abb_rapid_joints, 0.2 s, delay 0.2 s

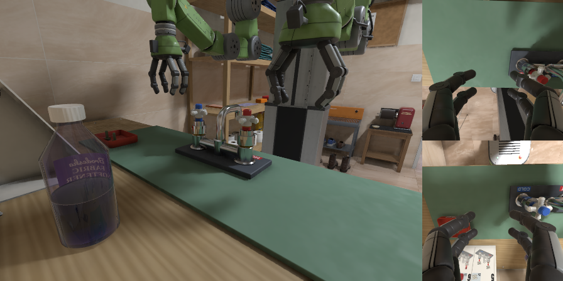R joints 0 -16 90 42 112 157 23, 497 -194 190, 0 0 -100, 0 100 0, 60, tips 18 -38 146, 18 38 147, -18 38 147, -18 -38 146. L joints 1 -13 92 35 114 155 -157, 502 205 190, -3 0 -100, -1 -100 0, 60, tips 18 38 147, 18 -38 146, -18 -38 146, -18 38 147. Torso joints 826. Base. Camera 911 328 228, -73 -62 -30, -65 76 0
T_ROB_R: MoveAbsJ [-0.4,-15.9,90.4,41.8,112.0,157.2,22.5], vmax, fine, tool0;
T_ROB_R: g_MoveTo 59.6;
T_ROB_R: Set_thumb [18.2,-37.9,146.3];
T_ROB_R: Set_index [18.4,37.7,146.5];
T_ROB_R: Set_middle [-18.4,37.8,146.6];
T_ROB_R: Set_ring [-18.4,-37.5,146.5];
T_ROB_L: MoveAbsJ [1.0,-13.4,92.3,34.9,114.1,154.7,-157.4], vmax, fine, tool0;
T_ROB_L: g_MoveTo 59.9;
T_ROB_L: Set_thumb [18.5,38.1,146.6];
T_ROB_L: Set_index [18.4,-37.8,146.5];
T_ROB_L: Set_middle [-18.4,-38.1,146.5];
T_ROB_L: Set_ring [-18.4,37.6,146.6];
Set_torso [826.2];
Set_base [0.0,0.0,0.0];

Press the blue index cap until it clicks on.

T_ROB_R: MoveAbsJ [-0.5,-16.0,90.5,41.7,112.0,157.2,22.6], vmax, fine, tool0;
T_ROB_R: g_MoveTo 59.9;
T_ROB_R: Set_thumb [18.2,-38.0,146.3];
T_ROB_R: Set_index [18.4,38.1,146.1];
T_ROB_R: Set_middle [-18.4,37.6,146.4];
T_ROB_R: Set_ring [-18.4,-38.5,146.1];
T_ROB_L: MoveAbsJ [0.9,-13.0,91.8,35.0,114.2,154.5,-157.1], vmax, fine, tool0;
T_ROB_L: Set_thumb [18.5,38.4,146.3];
T_ROB_L: Set_index [18.4,-37.8,146.0];
T_ROB_L: Set_middle [-18.4,-38.2,146.4];
T_ROB_L: Set_ring [-18.4,37.7,146.6];
Set_base [0.1,-0.1,0.0];
